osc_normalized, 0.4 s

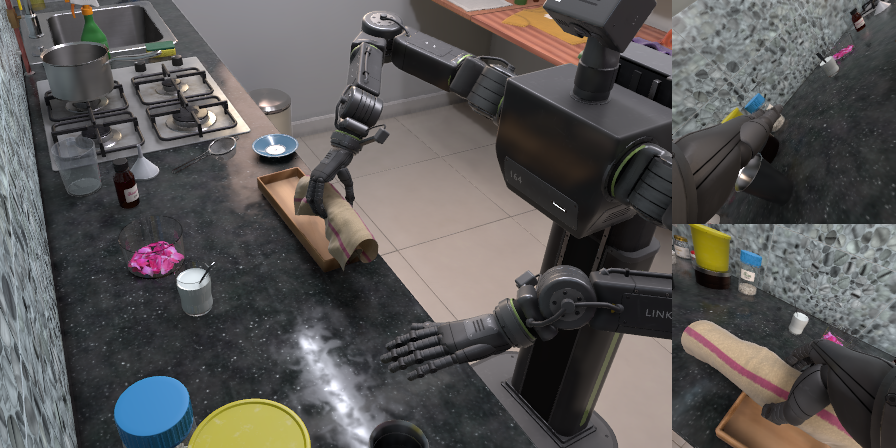R 457 -195 987, 0 35 -94, 100 2 0, 43, tips 14 11 105, 18 67 105, 4 66 105, -11 64 102, -23 64 92. L 525 244 1007, 23 -11 -97, -87 41 -25, 25, tips 47 -87 63, 23 -120 81, 4 -129 86, -15 -121 82, -34 -103 72. Base. Camera 933 681 1686, -38 -71 -59, -88 47 0

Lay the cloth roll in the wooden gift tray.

[-0.028, -0.484, -0.103, 0.005, -0.015, 0.064, 0.29, 0.000, 0.000, 0.000, 0.000, 0.000, 0.000, 0.000, 0.000, 0.000, 0.000, 0.000, 0.000, 0.000, 0.000, 0.000, -0.001, -0.002, 0.001, 0.000, 0.000, 0.000, 0.38, 0.000, 0.000, 0.000, 0.000, 0.000, 0.000, 0.000, 0.000, 0.000, 0.000, 0.000, 0.000, 0.000, 0.000, 0.000, 0.000, 0.000, 0.000]
